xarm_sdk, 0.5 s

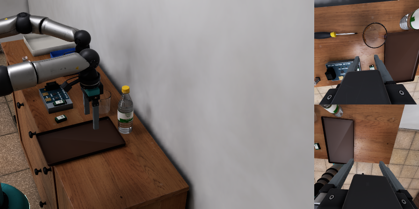R 389 -395 259, 0 0 -100, 0 -100 0, 80. L 497 -2 125, 0 -5 -100, 0 -100 5, 46. Camera 19 -1542 1160, 39 72 -57, 89 -45 5
right.set_servo_cartesian([389.3, -395.5, 259.4, -180.0, 0.0, 0.0])
right.set_gripper_position(850)
left.set_servo_cartesian([497.2, -2.2, 124.5, 177.1, 0.1, -0.1])
left.set_gripper_position(489)

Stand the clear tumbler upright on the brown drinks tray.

left.set_servo_cartesian([531.2, 1.9, 125.8, 177.1, -7.0, -0.1])
